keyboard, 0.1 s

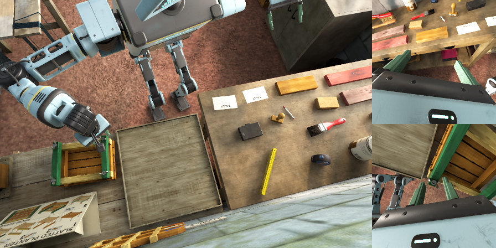R -303 833 229, -2 100 0, -68 -1 -73, 43. L 484 781 765, 26 58 -78, -92 39 -2, 110. Base. Camera 964, 3 94 33, 100 -3 0

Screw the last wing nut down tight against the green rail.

R> q12
